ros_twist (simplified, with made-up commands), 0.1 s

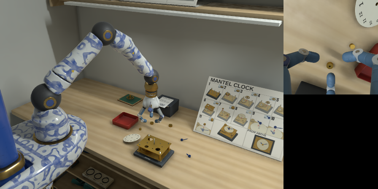R 502 -210 52, 0 -1 -100, 3 100 -1, 49, tips 0 -32 132, 29 17 133, -27 16 132. Base. Camera -446 -791 766, 74 50 -45, 56 -83 0

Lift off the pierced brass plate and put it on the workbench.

twist: {linear: {x: -0.178, y: -0.083, z: 0.078}, angular: {x: 0.01, y: 0.06, z: -0.66}}
gripper: {position: 0.049}
thumb: {thumb_x: 0.000, thumb_y: 0.000, thumb_z: 0.000}
index: {index_x: 0.000, index_y: 0.000, index_z: 0.000}
middle: {middle_x: 0.000, middle_y: 0.000, middle_z: 0.000}
cmd_vel: {linear: {x: 0.000, y: 0.000}, angular: {z: 0.00}}
